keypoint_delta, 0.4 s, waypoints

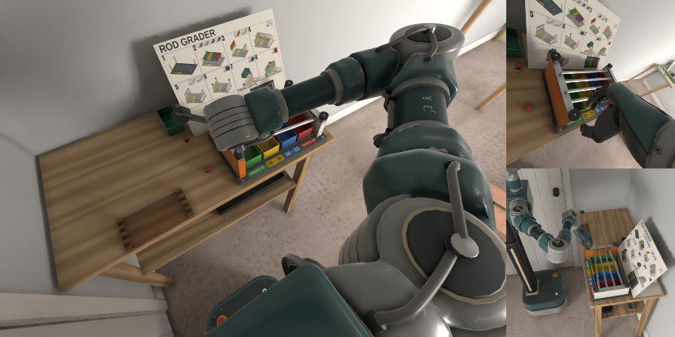R -24 460 350, -1 100 1, 26 0 97, 37, tips 15 21 124, 24 73 125, 7 72 125, -10 40 66, -22 39 60. Base. Head -32 59. Camera 633, 0 85 52, 100 0 0

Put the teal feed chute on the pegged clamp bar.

R484489507500501497503501505t500500500i500500500m500500500r500500500l500500500 B500500500
